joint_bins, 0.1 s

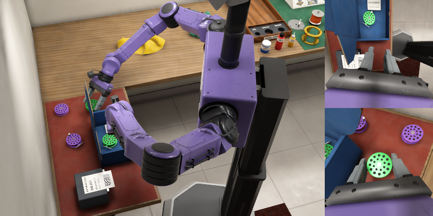R joints 76 47 71 82 113 24 -54, 611 -183 56, 38 58 -72, 84 -55 0, 61. L joints 136 51 40 131 99 52 -33, 410 108 245, 6 -34 -94, -98 -20 1, 28. Torso joints 834. Base. Camera 191 990 1429, 6 -66 -75, -99 -12 3

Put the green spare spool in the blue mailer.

128 128 128 128 128 128 128 134 128 128 128 128 128 128 128 77 128 128 128 128
